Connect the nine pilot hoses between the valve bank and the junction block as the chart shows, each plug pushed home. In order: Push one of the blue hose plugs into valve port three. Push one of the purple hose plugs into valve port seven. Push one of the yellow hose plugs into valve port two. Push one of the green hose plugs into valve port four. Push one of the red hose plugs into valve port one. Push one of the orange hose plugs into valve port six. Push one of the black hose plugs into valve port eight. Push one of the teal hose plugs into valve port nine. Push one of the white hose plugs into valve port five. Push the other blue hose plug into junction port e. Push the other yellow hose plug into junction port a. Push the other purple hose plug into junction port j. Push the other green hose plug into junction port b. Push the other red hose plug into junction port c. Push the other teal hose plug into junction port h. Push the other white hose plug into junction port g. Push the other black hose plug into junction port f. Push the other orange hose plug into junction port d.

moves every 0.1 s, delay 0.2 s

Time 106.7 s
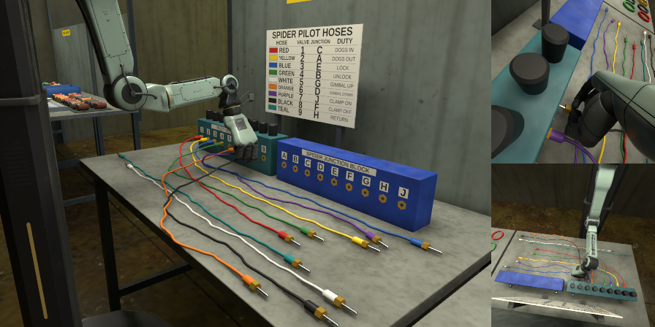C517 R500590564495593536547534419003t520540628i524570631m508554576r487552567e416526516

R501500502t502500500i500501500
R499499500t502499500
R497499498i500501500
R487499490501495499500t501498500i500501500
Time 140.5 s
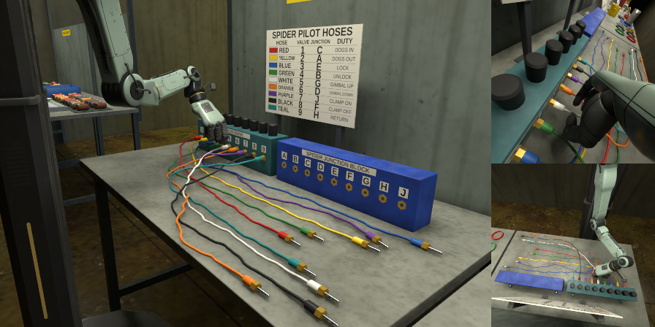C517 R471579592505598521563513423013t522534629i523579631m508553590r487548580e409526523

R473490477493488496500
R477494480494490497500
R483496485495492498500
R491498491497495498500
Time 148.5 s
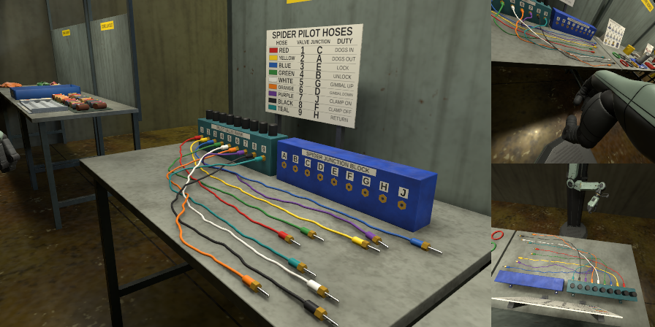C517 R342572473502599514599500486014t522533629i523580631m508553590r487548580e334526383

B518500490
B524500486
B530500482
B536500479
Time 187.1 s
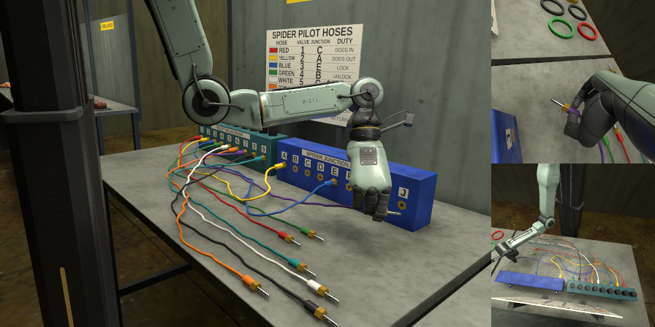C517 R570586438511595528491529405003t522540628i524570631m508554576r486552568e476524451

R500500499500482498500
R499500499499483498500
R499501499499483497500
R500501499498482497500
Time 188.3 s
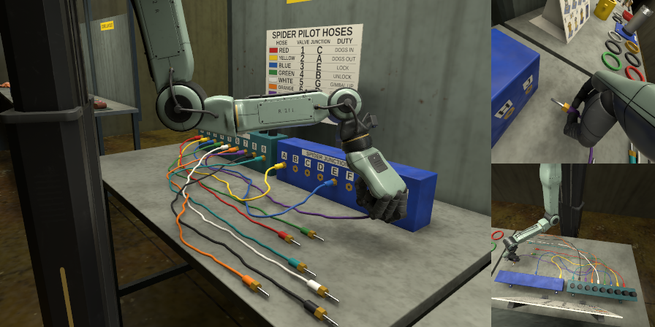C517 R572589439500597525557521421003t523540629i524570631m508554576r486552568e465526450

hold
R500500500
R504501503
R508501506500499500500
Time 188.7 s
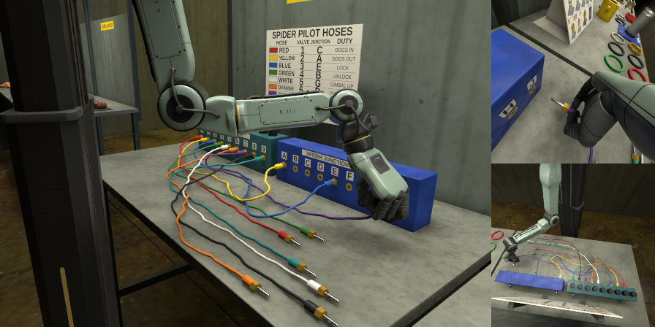C517 R572589440500597525557521421003t523540629i524570631m508554576r486552568e466526450

R512501509500498500500
R514502510500498500500
R513501509
R510500508
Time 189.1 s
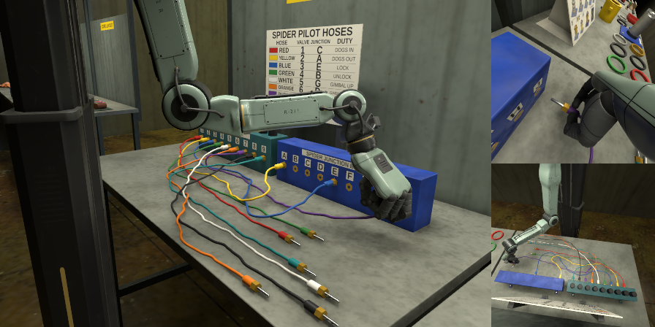C517 R577589443499597525559521422003t523540629i524570631m508554576r486552568e470526450

R508499507
R507500505
R506500504
R505499504
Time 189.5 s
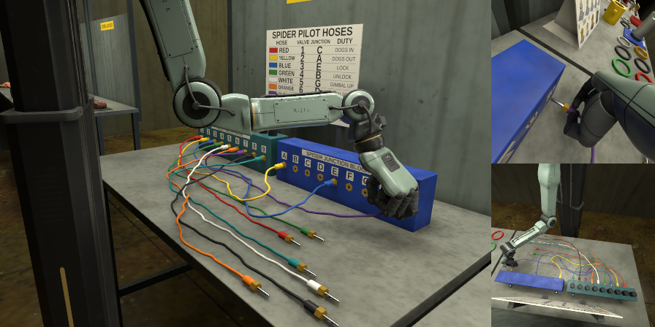C517 R581590446499597525559521422003t523540629i524570631m508554576r486552568e474525451

R503500502
hold
hold
hold
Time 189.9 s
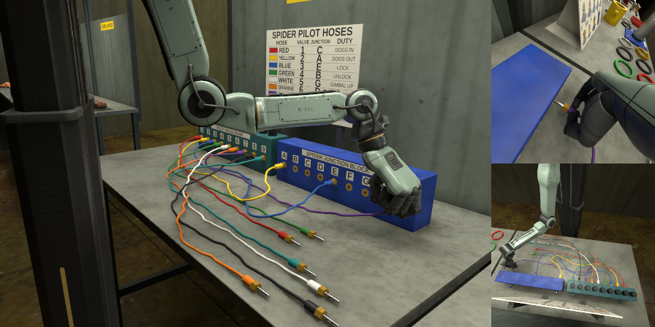C517 R583590447499597525559521422003t523540629i524569631m508554576r486552568e476524451

R503499502
R506499505t501507497i501493496
R508500506
R509500506t501505498i501495497
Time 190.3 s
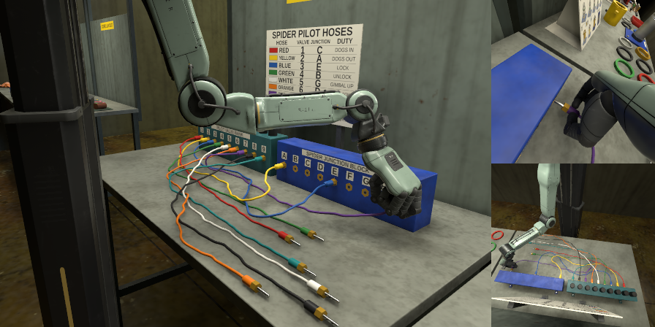C517 R583589448499597525559521422003t522540629i524570631m508554576r486552568e477524451

R506499504t501502499i500498499
R501499501t501500500i500501500
R499499500t501499500
R497499498i500501500
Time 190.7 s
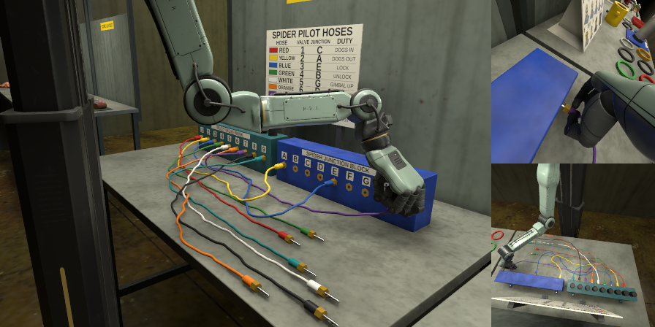C517 R585589449499597525559521422004t522539629i524570631m508554576r486552568e478524452

R487499491501502499500t500498500i500501500
R479500485502503498500t500503500i500498500m500498514r500496512
R484502489t500506500i501495500
R495502496500500499500
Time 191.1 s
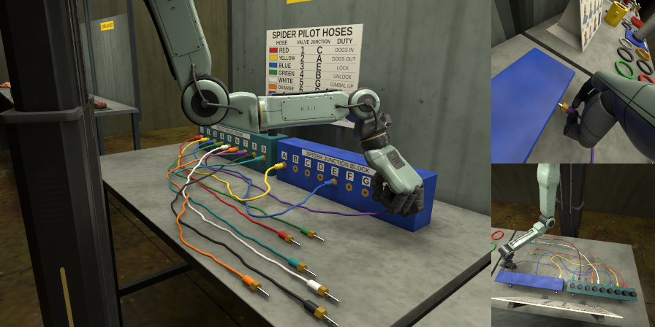C517 R582589447501596526558521421005t522538629i524571631m508554576r486552568e472525451

R501502501t500504500i501495500
Rt500503500i500495500
Rt500503500i500495500
R500499501t500504500i500495499
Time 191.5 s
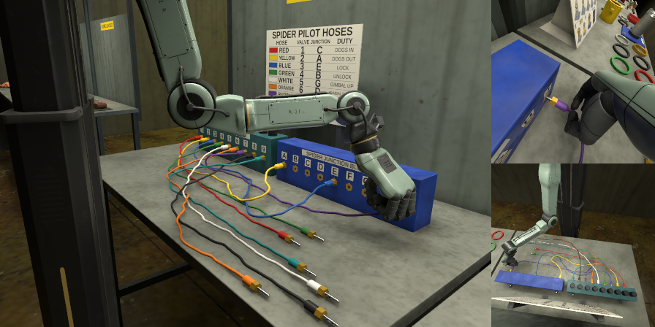C517 R579590445502596527558521421000t522544629i525565631m508552589r486548580e471526450

Rt501505500i501495498
Rt501504498i501495497
R500501501t503511493i503488492m500500497r500501497
Rt503518489i504481487m500500496r500500496
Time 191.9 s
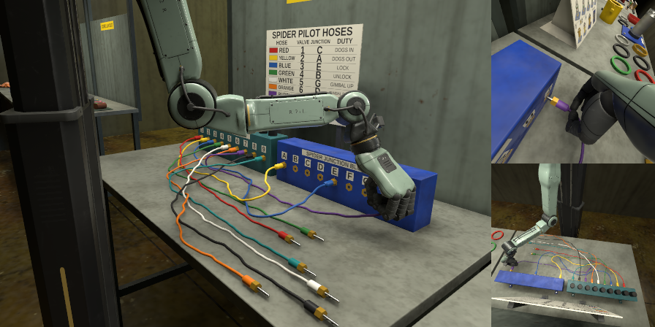C517 R579590445502596527558521421000t521545630i525564632m508552589r486548580e471526450

Rt504520488i505480486m500500496
R503500503m500500496r500500497
R507500506m500500496r500500497
R509500508m500500496r500500497
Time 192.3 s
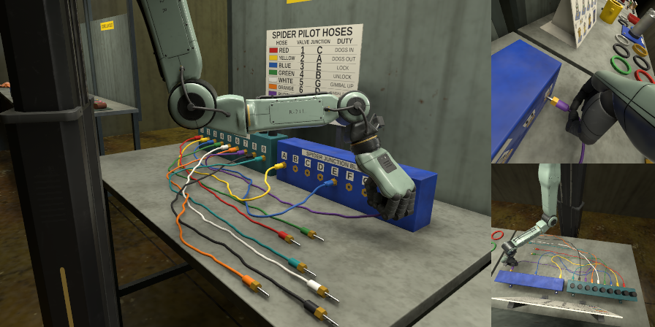C517 R579590445502596527558521421000t521546629i525563632m508552585r486548576e471525450

R511500509m500500496r500501497
R514500511m500500496r500501497
R516500512m500500496r500501497
R516500513m500501497r500501497
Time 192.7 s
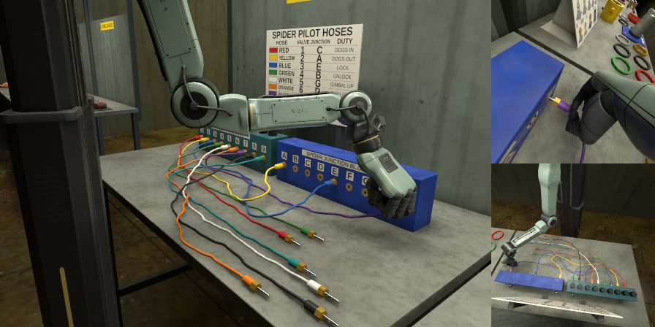C517 R581590447502596527557521421000t521546629i525564632m508552579r486549571e474525451

R515499513
Rm500501499r500502498
R512500510
hold
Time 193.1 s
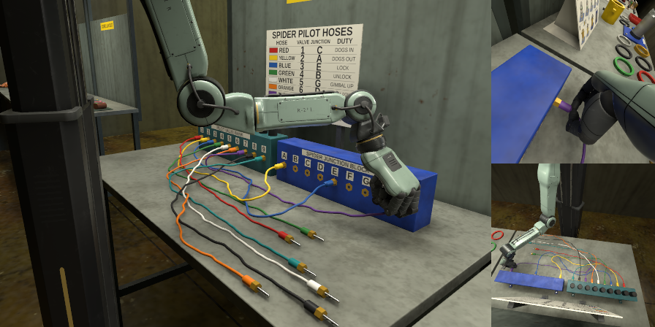C517 R583590448502596527557521420000t521546629i525564632m508553576r486550568e476524451

hold
Rt504519489
R511499509i505481486
R505499505t503512492i503488490m500500502r500499503
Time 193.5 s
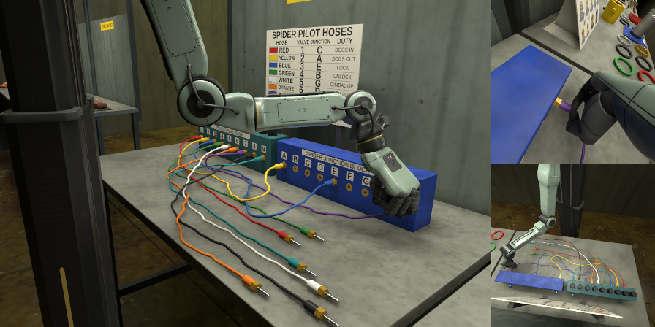C517 R583590448502596527557521421000t521546629i525564632m508554576r486552567e476524451

R500499501t502499497i500502496m500499505r500497507
R500500501t501490500i499512499m500499511r500498507
R502499501t501488502i498513500m500499507r500499507
R500498499i498511501r500499506
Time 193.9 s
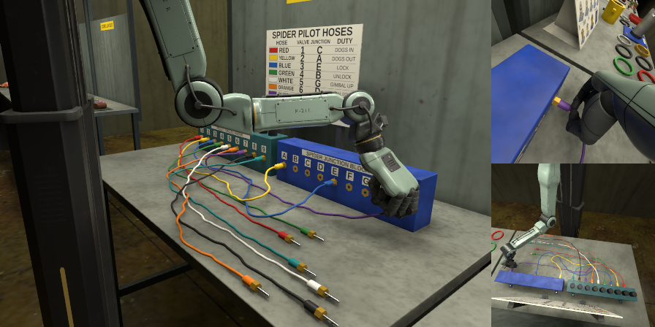C517 R582590448503596527558521421000t522544627i525569630m508552582r486549574e474525451

R498495497t500497501i499504500m500500504
R498491497i500500499
R498487498500501500500i500499500
R495482497500504500500i500499500
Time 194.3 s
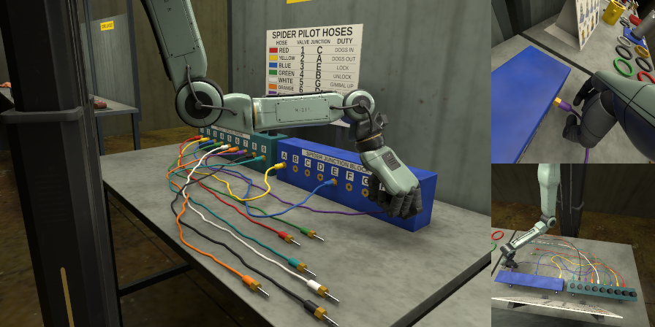C517 R582588447502596527558521421011t522535629i523579630m508552588r486548579e474525451

R489478496501507501500
R482481497502511501500
R476488498502515502500
R474496500502516502500
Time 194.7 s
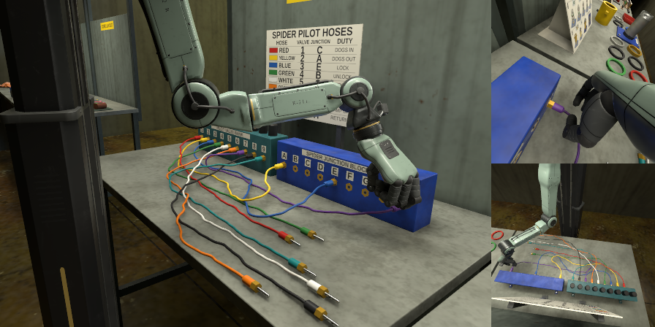C517 R577579446505596528549522416011t522535629i523578630m508552589r486548579e470526451

R475502502503517502500
R475504503502517502500
R475504503502517503500
R475504503502517502500
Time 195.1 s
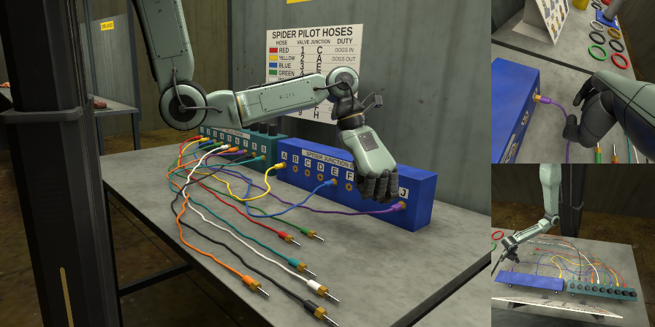C517 R566579446510595529525526407011t522535629i523578630m508552589r486548579e463527451

R475504502501517502500
R475503503500517501500
R476503504499516501500
R476504503499516501500
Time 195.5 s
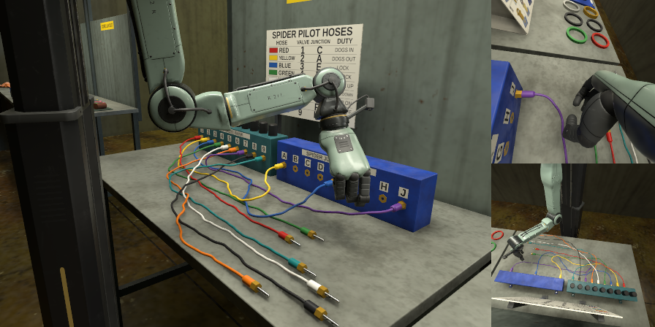C517 R557580447515595528503528404011t522535629i523578630m508552589r486548579e457527451

R475504503499517501500
R475503504498517500500
R476503504497517500500
R477504504496516499500
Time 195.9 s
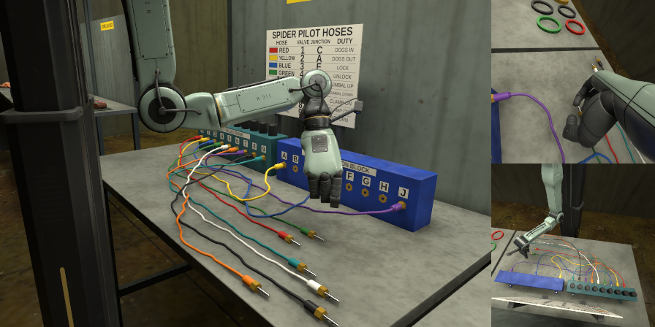C517 R546581449522595521478526406011t522535629i523578630m508552589r486548579e452528451

R477505504496516499500
R480511503496516500500
R485516502496516500500
R491520502497513501500
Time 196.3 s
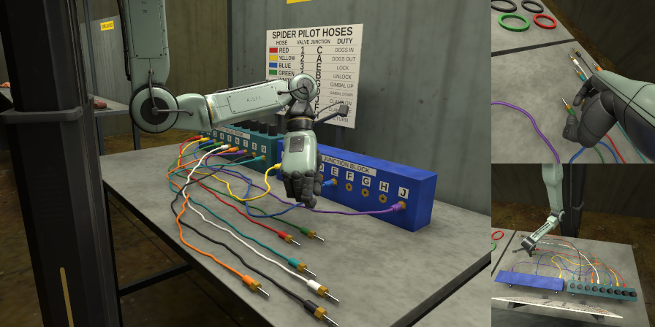C517 R536583450528596509455521413011t522535629i523578630m508552589r486548579e448528450

R496519501499509502500
R499512500
R499504500500501501500
hold
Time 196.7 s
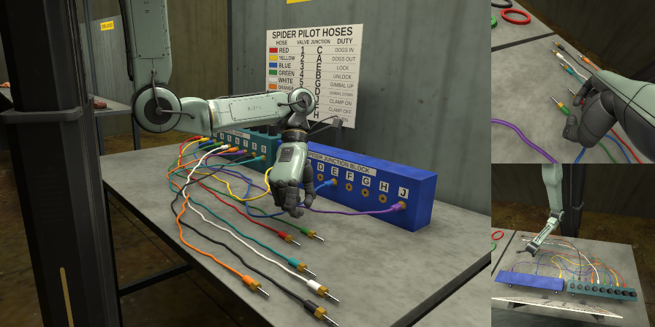C517 R533592450527596500441517421011t522535629i523578630m508552589r486548579e451528450

hold
R503506495499502504500
R505513491498504507500
R505518491497504508500
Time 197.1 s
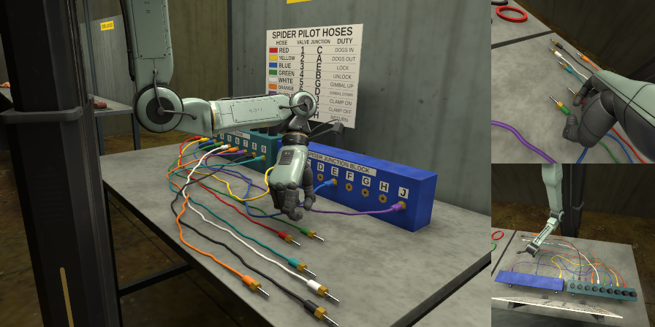C517 R532592450526597500440516422011t522535629i523578630m508552589r486548579e453528451

R504520492497503507500
R502517495499502505500
R500513499500501502500t500501500i500498500
R499507500t500504499i500495500
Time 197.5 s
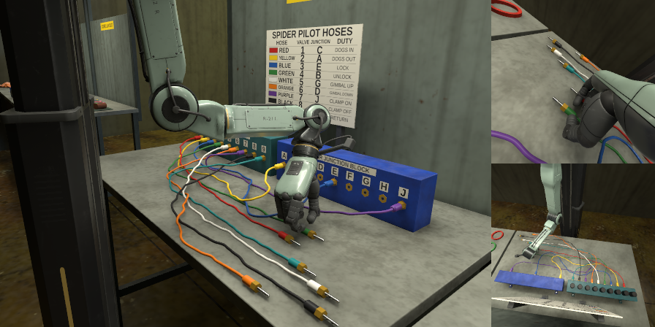C517 R534600446515599495434506425011t522535629i523578630m508552589r486548579e461527453

R500502500
Rt500503500i501495500
R500500500500501500500t500497500i500499500
Rt501501499i501497498m500500499r500500499
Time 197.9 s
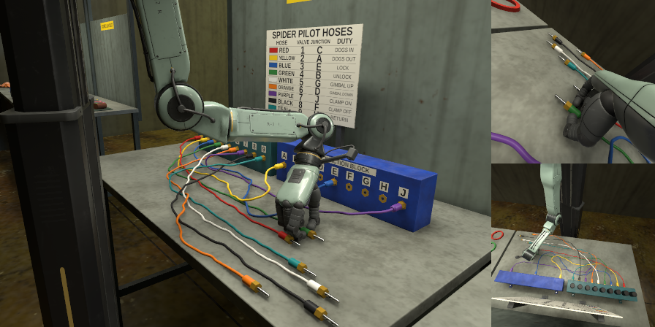C517 R534603446514599495434506425006t522538628i524574631m508552589r486548579e462527453

Rt501505497i501494497m500500496r500500497
Rt501508497i502492496r500500496
Ri501493497m500500496r500500496
Rm500500496r500500497
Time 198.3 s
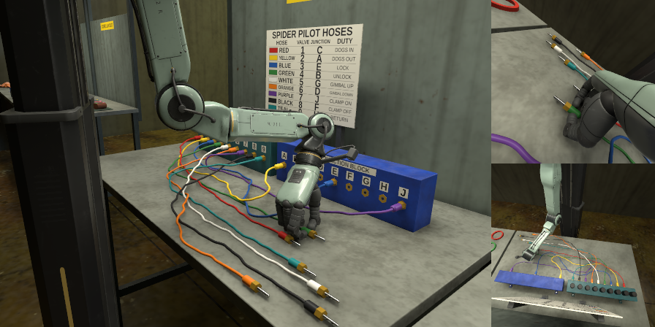C517 R534603446514599495433506426004t523539628i524571630m508552586r486548577e462527453

Rt500507498i500495499m500500496r500500497
Rt501508497i501494498m500500496r500501497
R500500501t501509497i501493498m500500496r500501497
R500498501i501492497m500500497r500501497
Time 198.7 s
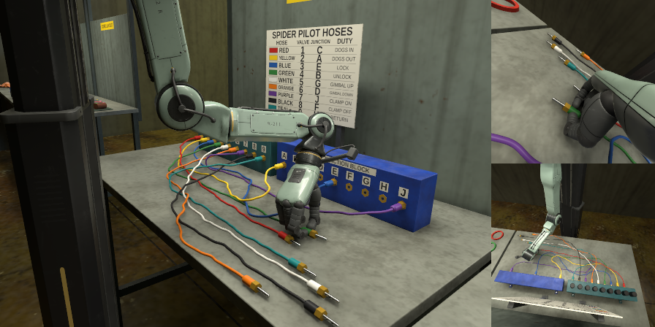C517 R534603446514599495433506426002t522539628i524570629m508552581r486548573e462527453

R500494500m500501497r500501497
R500489500
R499482500500498498500
R499478499501497496500t501509496m500501499r500502499
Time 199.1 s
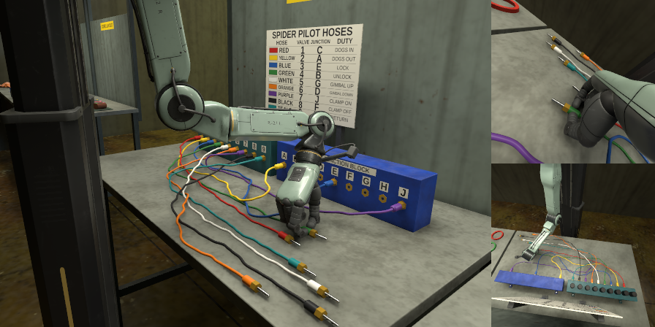C517 R534601446514599495433506426002t522540628i524570630m508553577r486550569e462527453

R499486499501498497500
hold
R501500500
hold
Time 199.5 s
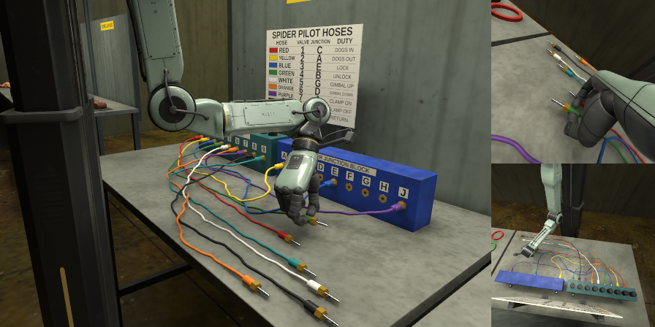C517 R534594446518598497436509424003t522540628i524570630m508554576r486552568e457527452

R500499500
hold
R499494500501498498500
R500485500502494496500
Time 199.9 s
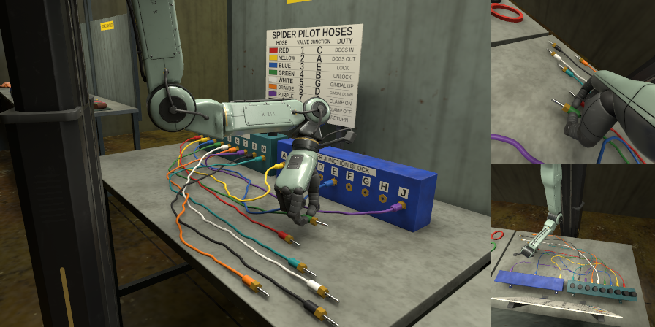C517 R534594446518598496436509424003t522540628i524570630m508554576r486552568e458527452

R498479505503490495500
R496478513503486495500
R493483521503483497500
R491491528504482499500
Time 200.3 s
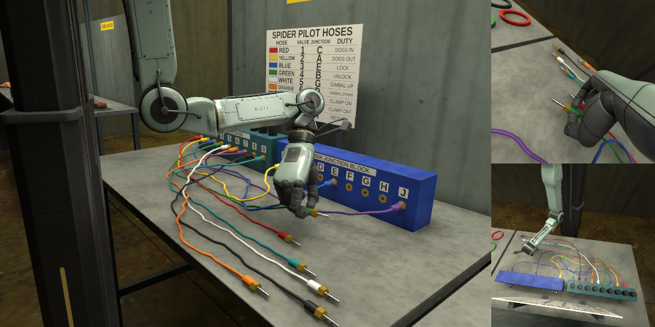C517 R534587448524597502445515418003t522540628i524570630m508554576r486552568e450528450

R490497533504483500500
R490498534504483501500
R490498533504482501500
R490498533504482501500
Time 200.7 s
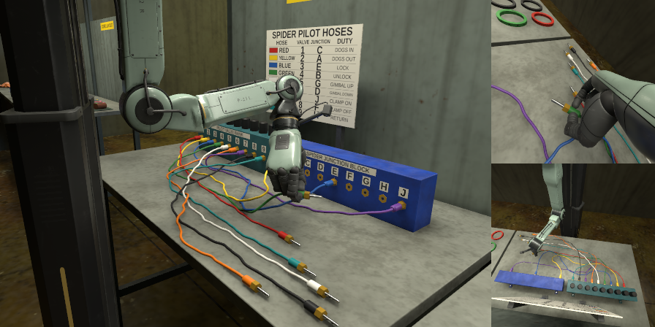C517 R529583463523596514472521406003t522540628i524570630m508554576r486552568e444527447

R490498534504482501500
R490498534503482501500
R490498533503482501500
R491498533504482501500
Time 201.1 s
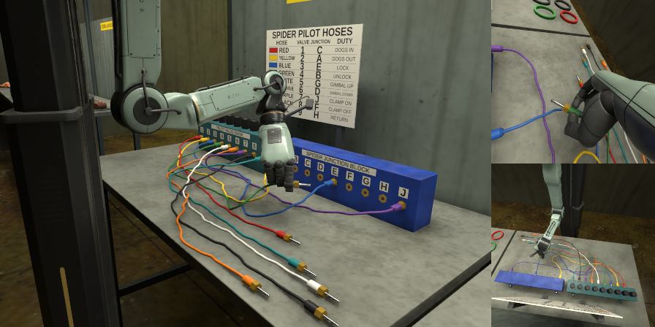C517 R525582477517596523495524403003t522540628i524570630m508554576r486552568e442527444

R491498534504482502500
R490498534503482502500
R491498534503482501500
R491498534503482501500
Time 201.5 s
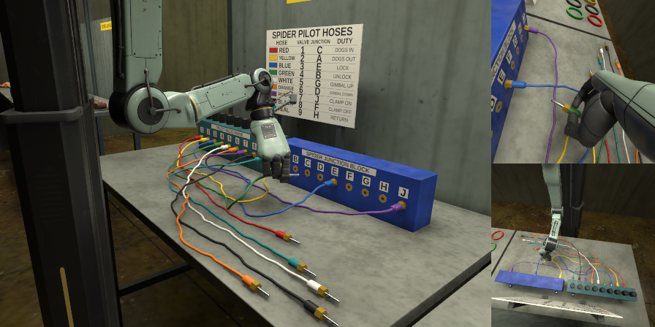C517 R520581494507595531525528407003t522540628i524570630m508554576r486552568e444527444

R493502533504482501500
R497508531504482501500
R501515525503485500500
R505520516503489500500
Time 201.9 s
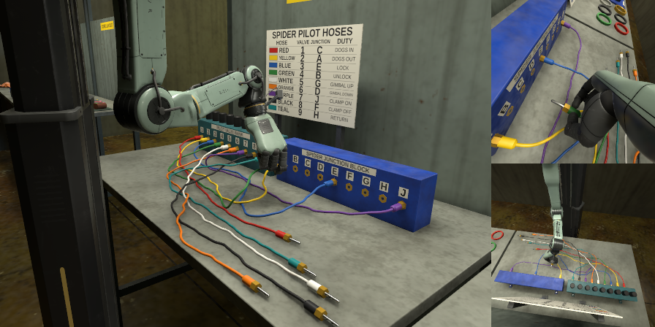C517 R517582507498594535546532417003t522540628i524570630m508554576r486552568e446527445

R506517508502493500500
R504507502501497500500
hold
hold
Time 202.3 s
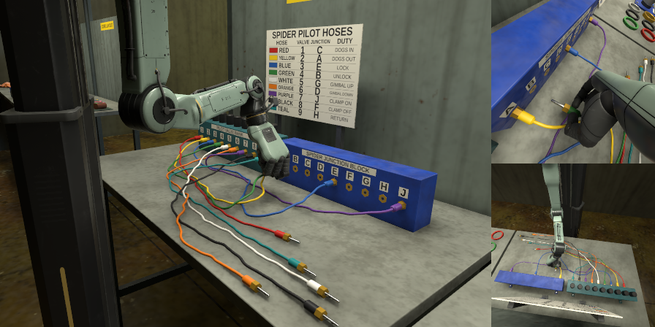C517 R519589514492593536558534426003t522540628i524570630m508554576r486552568e447528447

hold
R505501503501501499500
R509502507501503499500
R512503509501503499500
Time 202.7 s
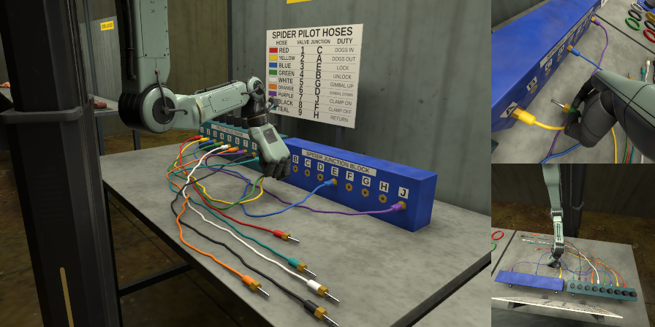C517 R519588514492593537558534426003t522540628i524570630m508554576r486552568e448528447

R513503510501503499500
R512501509
R510499507t503509496
R509499506
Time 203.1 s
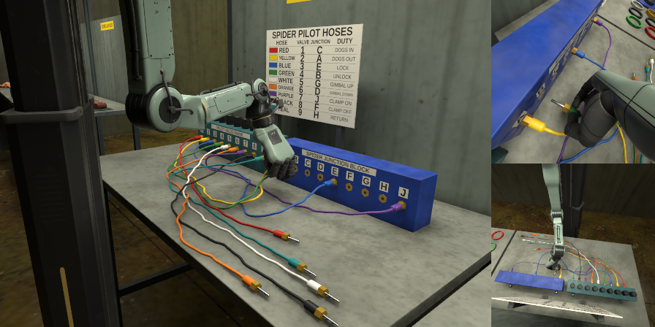C517 R525590518495592539555535424003t522540628i524570630m508554576r486552568e451528452

R507500506
R506500505
R505499504
R503500502
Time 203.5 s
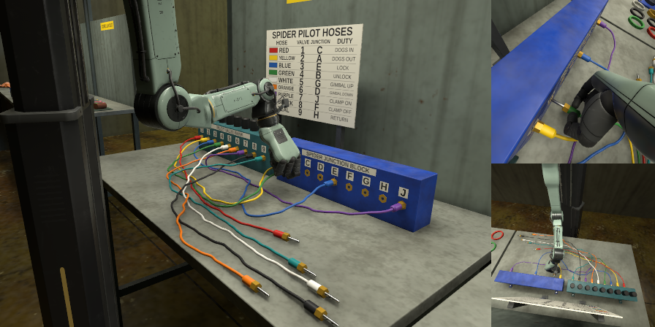C517 R528590520495592539555535424003t522540628i524570630m508554576r486552568e454527455

hold
hold
R503500501
R506500504
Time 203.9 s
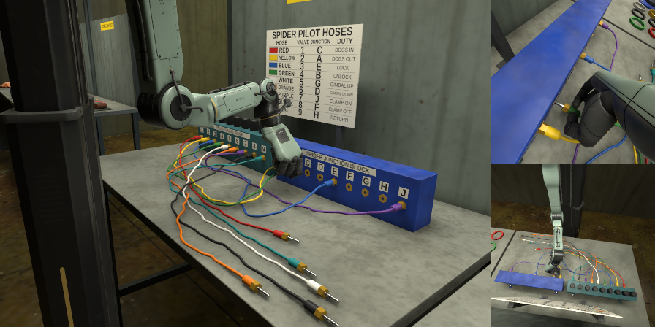C517 R530590521495592539555535424003t522540628i524570630m508554576r486552568e455527455

R508499506t502507497i501493497
R509499507t502505498i501495498
R505499505t501502499i501498499
R500499501t500499500i500500499
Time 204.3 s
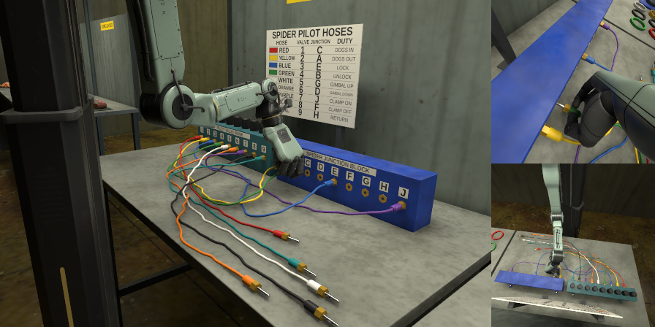C517 R531590523495592539555535424003t522540628i524570631m508554576r486552568e457527458

R499499500500501500500i500501500
R497499498t500499500
R487499490499500501500t500498500i500501500
R478500483499499501500t500502501i500499500m499498514r500496512
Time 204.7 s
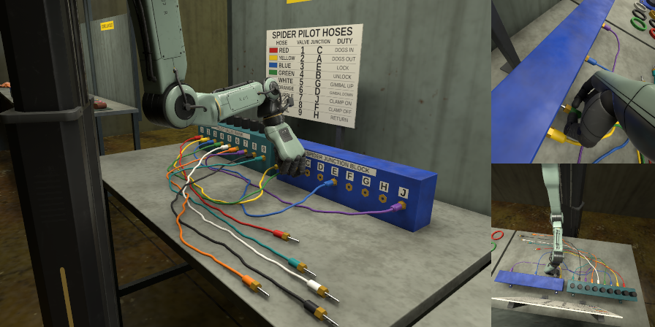C517 R532589523496592539555535424004t522539628i524571631m508554576r486552568e457527457

R484501488t500505501
R494502497t500505500i500499500r500498509
Rt500505500
Rt500504500
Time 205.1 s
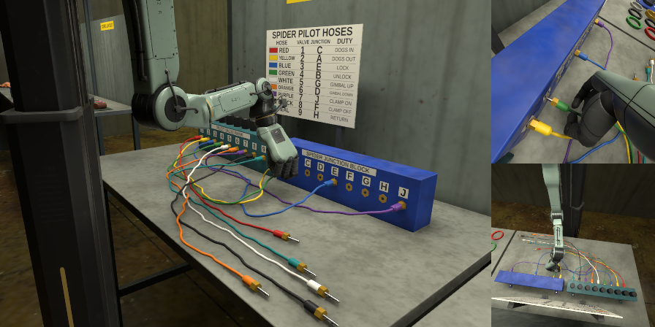C517 R525589518495592538555534424000t522542629i524571631m508552588r486548579e452528452

R501500501
Rt500504500
Rt500504500
R500500500t500504500
